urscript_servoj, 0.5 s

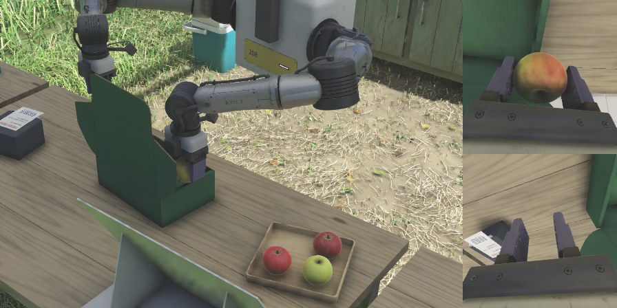R joints 98 39 -91 98 97 -94 58, 541 -183 987, -1 0 -100, -3 100 0, 36. L joints 108 37 -113 95 103 -78 56, 556 195 936, 0 2 -100, -2 100 2, 63. Torso joints 232. Base. Camera 1420 1267 1846, -58 -62 -54, -74 68 1
servoj([1.7159, 0.6781, -1.5806, 1.7052, 1.6972, -1.6409, 1.0056]) # right
rq_move(156) # right
servoj([1.8837, 0.6374, -1.9766, 1.6667, 1.7985, -1.3531, 0.9750]) # left
rq_move(85) # left
set_torso([0.232])
set_base([0.000, 0.000, 0.0000])

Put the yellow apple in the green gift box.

servoj([1.7166, 0.6785, -1.5798, 1.7050, 1.6980, -1.6413, 1.0051]) # right
servoj([1.8338, 0.3350, -1.9430, 1.4639, 1.8460, -1.3373, 1.0770]) # left
rq_move(95) # left
